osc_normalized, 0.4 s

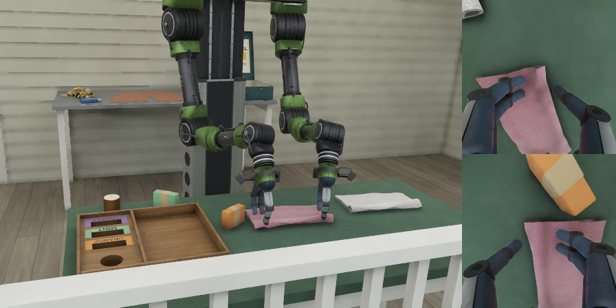R 577 -161 40, -1 0 -100, -98 21 1, 50, tips 0 -34 145, 12 34 146, -12 33 147. L 623 31 41, 0 0 -100, 81 -59 0, 41, tips 0 30 146, 12 -28 147, -12 -28 147. Base. Camera 1593 -803 575, -85 44 -28, 45 89 3

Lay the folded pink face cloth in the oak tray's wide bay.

[0.001, 0.001, -0.092, 0.003, -0.009, 0.012, 0.19, 0.000, 0.000, 0.000, 0.000, 0.000, 0.000, 0.000, 0.000, 0.000, -0.007, -0.002, -0.093, 0.000, 0.000, 0.000, 0.35, 0.000, 0.000, 0.000, 0.000, 0.000, 0.000, 0.000, 0.000, 0.000, 0.000, 0.000, 0.000]
